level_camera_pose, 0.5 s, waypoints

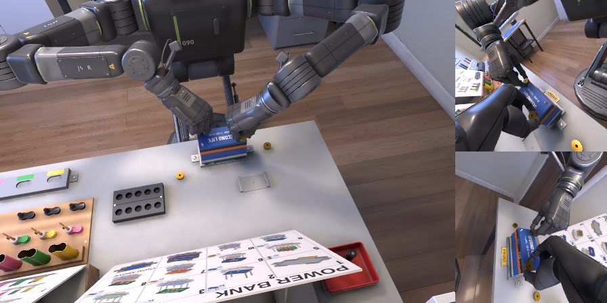R -91 568 475, 0 100 0, 91 0 -40, 6, tips 14 33 124, 16 63 125, 7 45 63, -10 43 56, -22 42 51. L 19 568 455, 0 100 0, 100 0 -7, 5, tips 18 -32 125, 16 -61 125, 7 -45 62, -10 -43 56, -22 -42 51. Base. Camera 669, -3 82 58, 100 3 0
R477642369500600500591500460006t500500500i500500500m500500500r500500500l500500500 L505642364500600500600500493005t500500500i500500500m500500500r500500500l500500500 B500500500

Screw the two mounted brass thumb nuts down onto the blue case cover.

R477642369500600500599500483000t506521492i503482493l501500500 L505642364499600500598501518000t499478492i503519493l501501500
